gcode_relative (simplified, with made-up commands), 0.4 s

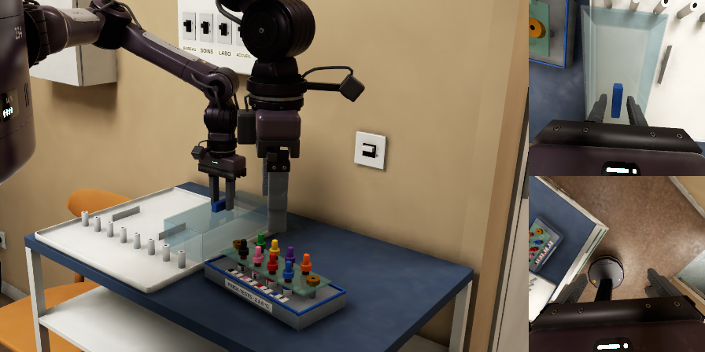R 504 -199 356, 0 0 -100, 0 -100 0, 110. L 433 474 100, 0 0 -100, -76 65 0, 36. Base. Camera 452 -897 620, 6 95 -31, 100 -5 2

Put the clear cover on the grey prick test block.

T2 G91 G1 X0.0 Y0.0 Z0.0 A0.0 B0.0 C0.0 S0.0
